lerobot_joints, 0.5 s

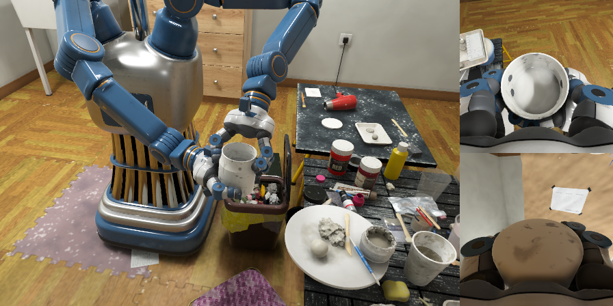R joints -17 112 38 51 -62 -36 -106, 488 421 339, 41 91 0, -91 41 -1, 54, tips 0 -39 115, 16 36 117, -15 40 117. L joints 97 64 70 118 57 -18 -54, 472 407 384, 78 -15 -61, -16 -99 4, 67, tips 0 46 116, 15 -42 117, -16 -46 118. Torso joints 13. Camera 984 480 777, -80 -14 -59, -18 98 1
{"right_j1.pos": -17.4, "right_j2.pos": 112.5, "right_j3.pos": 38.1, "right_j4.pos": 51.3, "right_j5.pos": -62.5, "right_j6.pos": -35.8, "right_j7.pos": -106.4, "right_grip.pos": 47, "right_thumb_x.pos": 0.0, "right_thumb_y.pos": -38.9, "right_thumb_z.pos": 115.4, "right_index_x.pos": 15.5, "right_index_y.pos": 36.2, "right_index_z.pos": 116.8, "right_middle_x.pos": -15.1, "right_middle_y.pos": 39.7, "right_middle_z.pos": 116.7, "left_j1.pos": 97.0, "left_j2.pos": 64.0, "left_j3.pos": 70.2, "left_j4.pos": 117.8, "left_j5.pos": 57.0, "left_j6.pos": -17.6, "left_j7.pos": -54.1, "left_grip.pos": 59, "left_thumb_x.pos": 0.0, "left_thumb_y.pos": 45.7, "left_thumb_z.pos": 115.8, "left_index_x.pos": 15.2, "left_index_y.pos": -42.5, "left_index_z.pos": 117.5, "left_middle_x.pos": -15.8, "left_middle_y.pos": -46.0, "left_middle_z.pos": 117.7, "t1.pos": 13.3}

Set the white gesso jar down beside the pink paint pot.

{"right_j1.pos": -17.2, "right_j2.pos": 112.4, "right_j3.pos": 38.0, "right_j4.pos": 51.5, "right_j5.pos": -62.9, "right_j6.pos": -36.0, "right_j7.pos": -105.9, "right_grip.pos": 52, "right_thumb_x.pos": 0.0, "right_thumb_y.pos": -42.5, "right_thumb_z.pos": 115.6, "right_index_x.pos": 16.0, "right_index_y.pos": 38.7, "right_index_z.pos": 117.2, "right_middle_x.pos": -14.7, "right_middle_y.pos": 43.0, "right_middle_z.pos": 117.0, "left_j1.pos": 97.1, "left_j2.pos": 63.8, "left_j3.pos": 70.0, "left_j4.pos": 117.8, "left_j5.pos": 57.3, "left_j6.pos": -17.2, "left_j7.pos": -54.2, "left_grip.pos": 46, "left_thumb_x.pos": 0.0, "left_thumb_y.pos": 20.5, "left_thumb_z.pos": 109.1, "left_index_x.pos": 15.0, "left_index_y.pos": -24.8, "left_index_z.pos": 113.6, "left_middle_x.pos": -14.6, "left_middle_y.pos": -22.9, "left_middle_z.pos": 112.7, "t1.pos": 13.4}
